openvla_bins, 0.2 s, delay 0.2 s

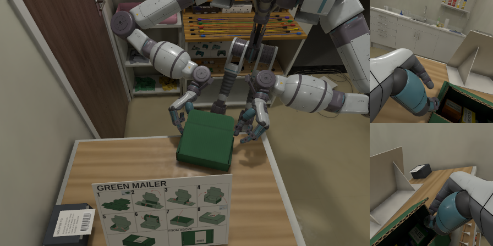R -5 30 889, 12 99 1, -96 12 -25, 0, tips 23 45 153, 25 65 154, 9 55 79. L 226 53 849, -64 72 25, -44 -62 66, 11, tips 21 -36 153, 23 -80 155, 9 -54 93. Base. Camera 818, 1 -61 -79

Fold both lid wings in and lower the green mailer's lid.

128 128 128 128 128 128 1 128 128 128 128 128 128 128 128 128 124 132 102 132 152 141 10 128 127 128 128 130 128 128 128 128 128 128 128
